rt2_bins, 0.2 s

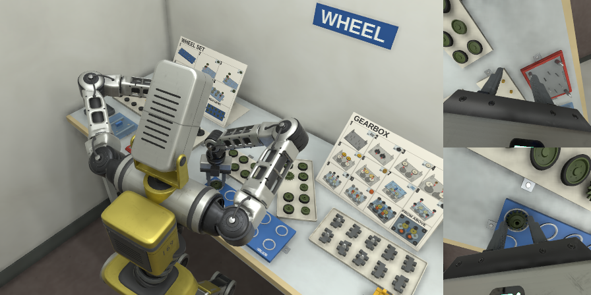R 332 12 36, 0 0 -100, 43 -90 0, 43. L 403 216 121, 0 0 -100, -61 79 0, 58. Base. Camera -424 -460 1045, 63 37 -68, 51 -86 0

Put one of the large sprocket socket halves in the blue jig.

0 134 122 150 128 128 130 154 128 128 128 128 128 128 120 128 128 128
